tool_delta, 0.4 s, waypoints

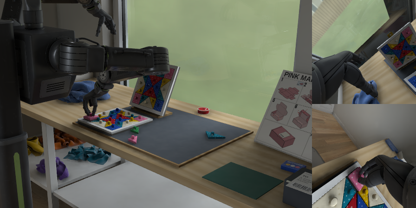R -279 573 1726, 1 100 1, -88 0 48, 6, tips 13 29 105, 20 48 105, 5 48 105, -9 35 48, -18 35 43. L -228 260 1939, 0 100 0, -71 0 -71, 81, tips 13 10 103, 18 -89 104, 3 -90 105, -11 -90 102, -24 -88 86. Base. Camera 624, 0 29 96, 100 0 0

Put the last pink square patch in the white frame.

R499500503500500500494t501508497i499496499m500496498r500500500l500500500 L500500500500500500500 B500500500
